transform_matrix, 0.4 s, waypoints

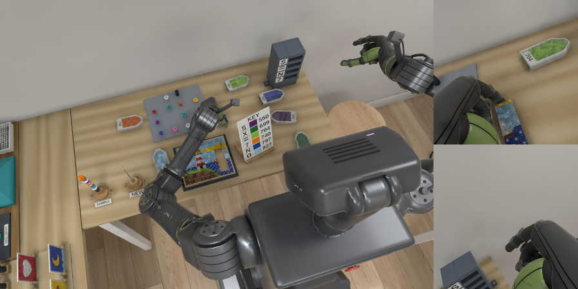R 450 -301 333, 58 49 -64, 65 -76 0, 47, tips 15 4 124, 15 89 126, 6 44 74, -10 40 66, -21 39 59. L 551 71 16, 3 -34 -94, -100 -10 1, 54, tips 15 0 125, 15 -93 126, 6 -44 68, -10 -40 60, -21 -40 54. Base. Camera -48 221 1044, 42 -9 -90, -28 -96 -4
right matrix: 0.490 0.647 0.584 0.450 0.420 -0.762 0.493 -0.301 0.764 0.004 -0.645 0.333; gripper: 0.047; thumb: 0.015 0.004 0.124; index: 0.015 0.089 0.126; middle: 0.006 0.044 0.074; ring: -0.010 0.040 0.066; little: -0.021 0.039 0.059
left matrix: 0.094 -0.995 0.025 0.551 -0.934 -0.097 -0.343 0.071 0.344 0.009 -0.939 0.016; gripper: 0.054; thumb: 0.015 0.000 0.125; index: 0.015 -0.093 0.126; middle: 0.006 -0.044 0.068; ring: -0.010 -0.040 0.060; little: -0.021 -0.040 0.054
base: 0.000 0.000 0.000

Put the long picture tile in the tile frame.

right matrix: 0.489 0.647 0.585 0.450 0.420 -0.762 0.492 -0.301 0.764 0.005 -0.645 0.333
left matrix: 0.074 -0.997 0.017 0.521 -0.935 -0.076 -0.347 0.080 0.347 0.010 -0.938 0.052; gripper: 0.039; thumb: 0.015 -0.009 0.126; index: 0.015 -0.085 0.127; middle: 0.006 -0.044 0.065; ring: -0.010 -0.041 0.057; little: -0.021 -0.041 0.052
